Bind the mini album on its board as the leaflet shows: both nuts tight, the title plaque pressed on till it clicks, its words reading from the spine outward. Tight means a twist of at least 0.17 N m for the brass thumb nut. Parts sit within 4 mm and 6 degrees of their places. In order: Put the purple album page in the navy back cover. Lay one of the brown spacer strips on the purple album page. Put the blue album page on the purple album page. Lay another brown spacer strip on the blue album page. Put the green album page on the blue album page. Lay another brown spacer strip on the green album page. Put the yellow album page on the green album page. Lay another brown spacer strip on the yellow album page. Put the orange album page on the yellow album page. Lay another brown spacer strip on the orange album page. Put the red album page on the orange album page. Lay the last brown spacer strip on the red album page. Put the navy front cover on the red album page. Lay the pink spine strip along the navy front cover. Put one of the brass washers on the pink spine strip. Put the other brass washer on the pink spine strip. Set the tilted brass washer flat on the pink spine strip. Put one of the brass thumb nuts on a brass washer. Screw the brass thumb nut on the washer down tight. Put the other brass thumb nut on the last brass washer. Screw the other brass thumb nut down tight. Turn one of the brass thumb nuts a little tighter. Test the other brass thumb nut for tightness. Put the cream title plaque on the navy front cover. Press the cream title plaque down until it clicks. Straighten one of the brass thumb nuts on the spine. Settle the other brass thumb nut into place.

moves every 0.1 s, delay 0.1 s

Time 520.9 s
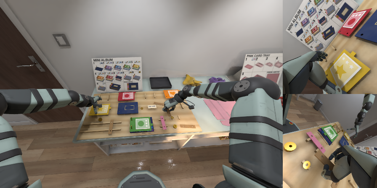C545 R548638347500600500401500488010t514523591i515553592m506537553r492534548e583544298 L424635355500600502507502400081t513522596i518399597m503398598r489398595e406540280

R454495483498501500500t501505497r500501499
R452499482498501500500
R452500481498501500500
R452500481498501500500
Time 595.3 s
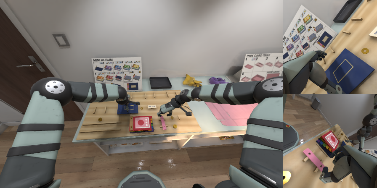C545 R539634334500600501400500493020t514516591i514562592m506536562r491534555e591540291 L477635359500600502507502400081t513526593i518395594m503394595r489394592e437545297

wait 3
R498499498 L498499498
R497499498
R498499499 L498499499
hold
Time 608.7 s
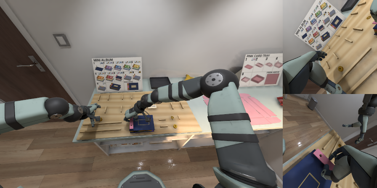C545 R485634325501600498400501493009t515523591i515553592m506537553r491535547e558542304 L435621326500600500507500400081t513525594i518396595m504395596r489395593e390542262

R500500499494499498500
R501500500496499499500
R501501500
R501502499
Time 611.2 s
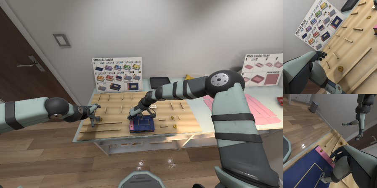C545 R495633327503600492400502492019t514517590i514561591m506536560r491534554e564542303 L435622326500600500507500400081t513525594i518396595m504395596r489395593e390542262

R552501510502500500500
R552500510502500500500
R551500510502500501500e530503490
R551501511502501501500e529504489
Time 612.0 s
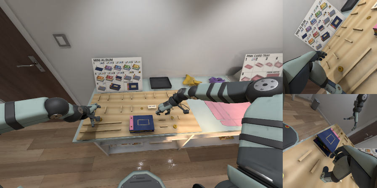C545 R539635338500600498400500493019t514517591i514561591m506536562r491534555e590542294 L434621326500600500507500400081t513525594i518396595m504395596r489395593e389542262

R530500506502500500500
R521500504
R514500502
R508500500500500500500
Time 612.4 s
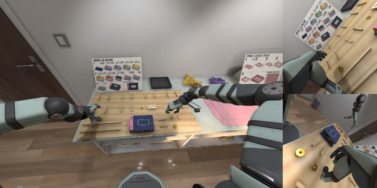C545 R554635341500600500400500493019t514517591i514561591m506536562r491534555e594543291 L434621326500600500507500400081t513525594i518396595m504395596r489395593e389542262

R505500500
R503499500
R502499500
hold
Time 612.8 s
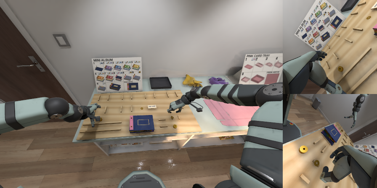C545 R556635342500600500400500493019t514517591i514561591m506536562r491534555e595544291 L434622326500600500507500400081t513525594i518396595m504395596r489395593e389542262

R501499499
hold
hold
hold
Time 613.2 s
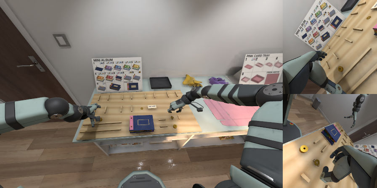C545 R557635342500600500400500493019t514517591i514561591m506536562r491534555e595544291 L434622326500600500507500400081t513525594i518396595m504395596r489395593e389542262

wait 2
R499500499
R498500499
hold
R500499498
hold
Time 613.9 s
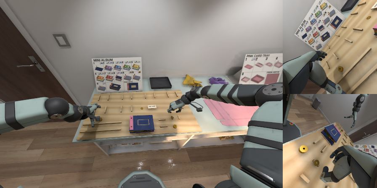C545 R556635342500600500400500493019t514517591i514561591m506536562r491534555e595544291 L434622326500600500507500400081t513525594i518396595m504395596r489395593e389542262

hold
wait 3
R500503498
R499507497
R499513495
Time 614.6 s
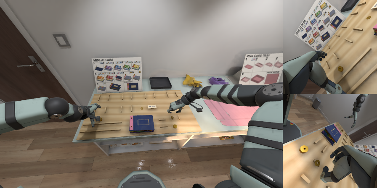C545 R557636342500600500400500493019t514517591i514561591m506536562r491534555e595544291 L434621326500600500507500400081t513525594i518396595m504395596r489395593e389542262

R499518494
R500520494
R500518496
R500513498
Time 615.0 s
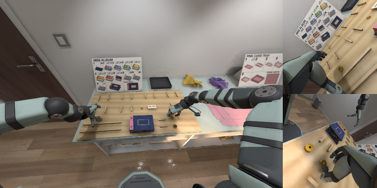C545 R556644339500600500400500493019t514517591i514561591m506536562r491534555e595548293 L434622326500600500507500400081t513525594i518396595m504395596r489395593e389542262

R500509499
hold
hold
R500499499
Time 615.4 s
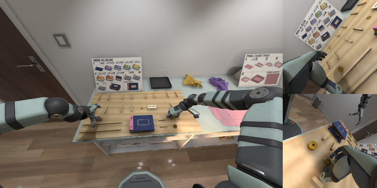C545 R556648339500600500400500493019t514517591i514561591m506536562r491534555e595550294 L434622326500600500507500400081t513525594i518396595m504395596r489395593e389542262

hold
Rt500502500i500498500
Rt501505499i501495500
hold
Rt501504500i501495500
Rt500502500i500495500
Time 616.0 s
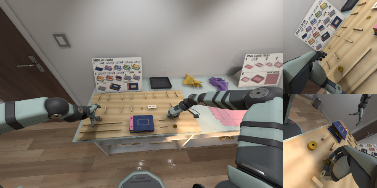C545 R556648339500600500400500493012t514521590i515557591m506536562r491534555e595550294 L434621326500600500507500400081t513525594i518396595m504395596r489395593e389542262

Ri500495500
Rt500502500i500495500
Rt500503500i500495500
Rt500500499i500499500
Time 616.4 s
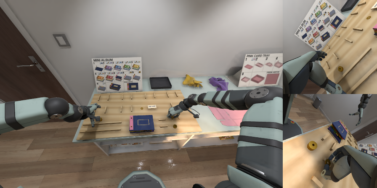C545 R556648340500600500400500493008t514523591i515552592m506536562r491534555e595550294 L434622326500600500507500400081t513525594i518396595m504395596r489395593e389542262

R500500499t500502498i500497498m500500499r500500499
Rt500503498m500500497r500500497
Rt501505499i501496498
Ri501495498m500500497
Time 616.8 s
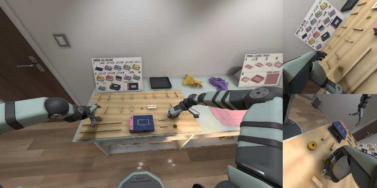C545 R556648340500600500400500493008t514524590i515552591m506536560r491534553e595550294 L434622326500600500507500400081t513525594i518396595m504395596r489395593e389542262

Rm500500497r500500498
R500496499r500500498
R500490499m500500497r500500498
R500479499t499502499i500497499r500501498
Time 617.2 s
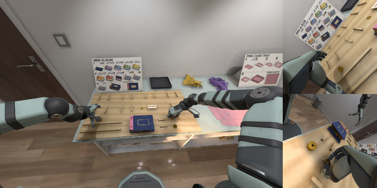C545 R556646339500600500400500493007t515524591i515552592m506536557r491534551e595550294 L434622326500600500507500400081t513525594i518396595m504395596r489395593e389542262

R499471499m500501499
R491469498r500501500
R479471497m500500501r500500501e497486494
R465482496
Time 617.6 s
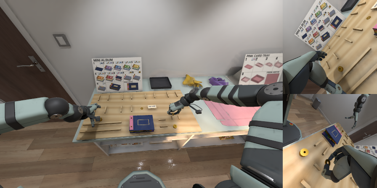C545 R555636339500600500400500493008t514524591i515552592m506537556r491535550e595543291 L434621326500600500507500400081t513525594i518396595m504395596r489395593e389542262

R454493495
R448499495
R447500494
R448500494
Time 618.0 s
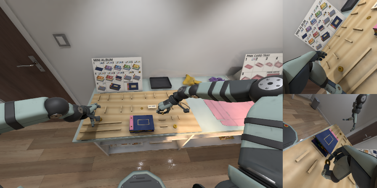C545 R536631338500600500400500493007t514524591i515552592m506537556r491535551e589540293 L434621326500600500507500400081t513525594i518396595m504395596r489395593e389542262

R449500494
R449500494
R448500494
R449500494
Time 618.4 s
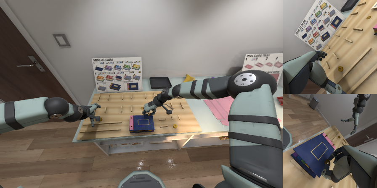C545 R510632335500600500400500493007t514524591i515552592m506537556r491535551e576540299 L435621326500600500507500400081t513525594i518396595m504395596r489395593e389542262

R452500494e471508511
R461500495
R472500496
R481500498
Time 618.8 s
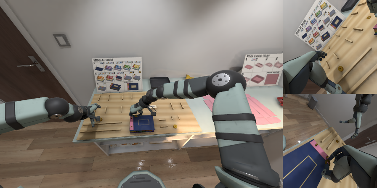C545 R491632333500600500400500493007t514524591i515552592m506537556r491535551e563542303 L435622326500600500507500400081t513525594i518396595m504395596r489395593e390542262

R488500498
R493499498
R496499499
R498499499
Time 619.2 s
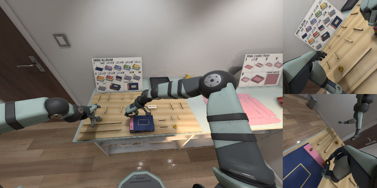C545 R485633333500600500400500493007t514524591i515552592m506537556r491535551e558543304 L435622326500600500507500400081t513525594i518396595m504395596r489395593e390542262

R499500499
hold
R500499499
hold
hold
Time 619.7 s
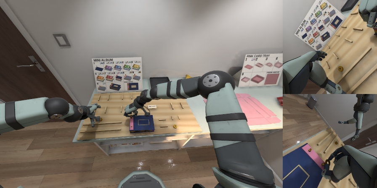C545 R484633333500600500400500493007t514524591i515552592m506537556r491535551e557544304 L435622326500600500507500400081t513525594i518396595m504395596r489395593e390542262

hold
hold
hold
R502499499
hold
hold
hold
R501500499
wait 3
R503502499501500499500
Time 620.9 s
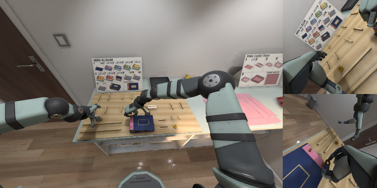C545 R485633333500600500400500493007t514524591i515552592m506537556r491535551e558543304 L435622326500600500507500400081t513525594i518396595m504395596r489395593e390542262

R504504498503500498500
R504505498503500498500
R504504498503500499500
R503504499502500499500
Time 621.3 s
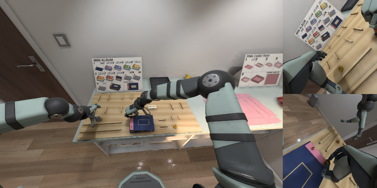C545 R486634332502600503400503493007t514524591i515552592m506537556r491535551e557543304 L435622326500600500507500400081t513525594i518396595m504395596r489395593e390542262

R501503499
R500504499
R501505499
R502505499
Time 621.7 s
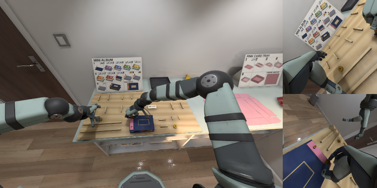C545 R486636333503600505400504493007t514524591i515551591m506537556r491535551e556543304 L435622326500600500507500400081t513525594i518396595m504395596r489395593e390542262

R502506499m500500501
Rt501502499
Rt501502499i501497499
Rm500500499r500500499
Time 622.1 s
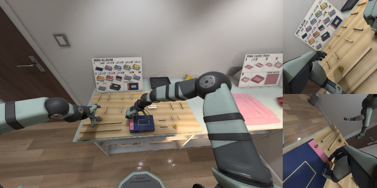C545 R486638332503600505400504493005t514526590i515550591m506537557r491535551e556545305 L435622326500600500507500400081t513525594i518396595m504395596r489395593e390542262

R501499499t500502499i500497499
Rt500502500i500496499m500501498
Rt500502500r500500499
Rt500502500
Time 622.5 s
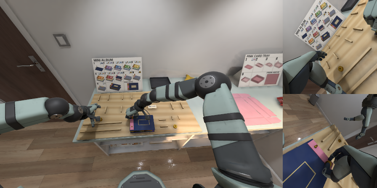C545 R486638332503600505400504493003t515527589i515549591m506537556r491535550e556545305 L435622326500600500507500400081t513525594i518396595m504395596r489395593e390542262

Rt500503500i501496499
Rt500503499i501495498m500500499
Rt500504499r500501499
Rm500500499
Rm500500499r500501498
hold
Rt500501499i500498499r500499500
Rt500499500i500501500m500500501r500500501
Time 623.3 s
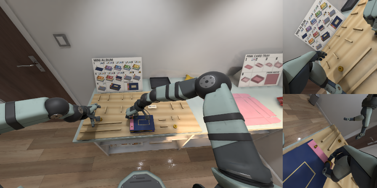C545 R486638332503600505400504493002t514528590i515548592m506538554r491536547e556544305 L435622326500600500507500400081t513525594i518396595m504395596r489395593e390542262

R502499499r500500501
R501498499t500498500i500501500
R501494499i500501500
R501490500t500497500i500503500
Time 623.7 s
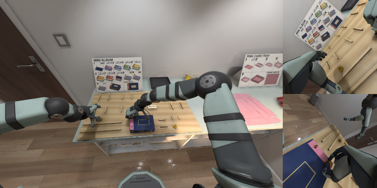C545 R486638332504600505400504493004t514527590i515550592m506538555r491536548e556544305 L435622326500600500507500400081t513525594i518396595m504395596r489395593e390542262

R506490507500505501500t500494501i499507499m500500501r500499502
R511492515500511501500t499491501i498510500m500499504r500499504
R518497526499517501500m500500505r500498505
R525501536498524502500i499505500m500500505r500499504
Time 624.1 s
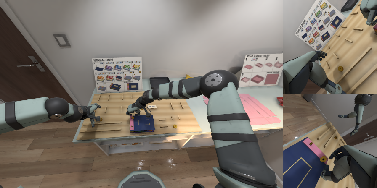C545 R489634337503600504400503504015t514520590i514558592m506537557r491535551e559543304 L435622326500600500507500400081t513525594i518396595m504395596r489395593e390542262

R528504540499527502500t500499500m500500504r500499503
R527504539499527502500r500500502
R522504533499522502500
R517502524500516501500r500500501
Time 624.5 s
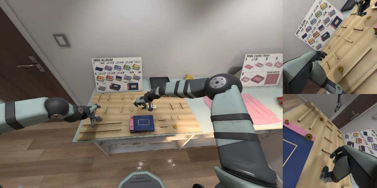C545 R499636353501600501408501538019t514518590i514561591m506537562r491534554e565546305 L435622326500600500507500400081t513525594i518396595m504395596r489395593e389542262

R512501515500511500500
R508501510500508500500
R505500507500505501500
R503500504500503501500
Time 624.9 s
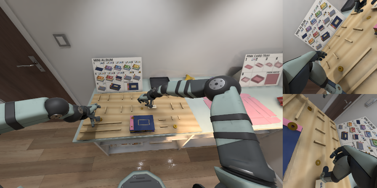C545 R505637361500600500417500555019t514518590i514561591m506537562r491534555e566549305 L435622326500600500507500400081t513525594i518396595m504395596r489395593e390542262

R502500501
R502500500500501500500
hold
R501499500
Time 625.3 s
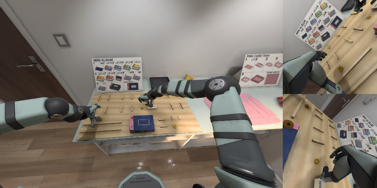C545 R506637363500600500419500558019t514518590i514561591m506537562r491534555e566549306 L435622326500600500507500400081t513525594i518396595m504395596r489395593e390542262

hold
hold
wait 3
R499503497
R497507496
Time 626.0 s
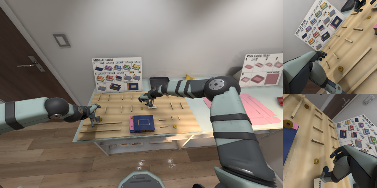C545 R506637363500600500419500558019t514518590i514561591m506537562r491534555e566549306 L435622326500600500507500400081t513525594i518396595m504395596r489395593e390542262

R495512495
R494517494501501500500
R495519495
R498518496e497516505
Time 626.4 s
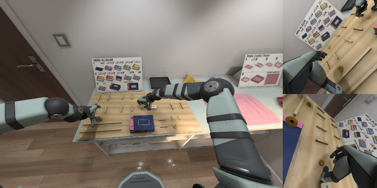C545 R503644361500600500419500559019t514518590i514561591m506537562r491534555e564552307 L435622326500600500507500400081t513525594i518396595m504395596r489395593e390542262

R500513498e499512503
R501509499e499509502
hold
hold
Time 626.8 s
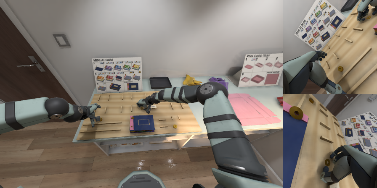C545 R503649360500600500419500559019t514518590i514561591m506537562r491534555e564557308 L435622326500600500507500400081t513525594i518396595m504395596r489395593e390542262

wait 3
R501500499
hold
R501501499
hold
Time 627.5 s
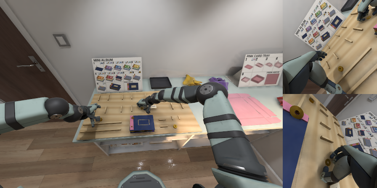C545 R503649360500600501419500559019t514518590i514561591m506537562r491534555e564557308 L435622326500600500507500400081t513525594i518396595m504395596r489395593e390542262

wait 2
Ri500501501
Rt500503500i500497500
Rt501505500i501496500
hold
Ri500496501
Rt500502500i500496501
